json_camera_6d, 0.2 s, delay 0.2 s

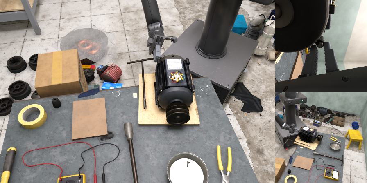R 90 -156 1036, -2 78 -63, 24 -60 -76, 15. Camera 871, -1 -62 -78
{"arm": {"position": [0.090, -0.156, 1.036], "rotation": [0.970, 0.166, 0.176, 0.242, -0.605, -0.759], "gripper": 0.015}}

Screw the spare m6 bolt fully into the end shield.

{"arm": {"position": [0.091, -0.158, 1.033], "rotation": [0.626, 0.499, 0.599, 0.780, -0.385, -0.494], "gripper": 0.015}}
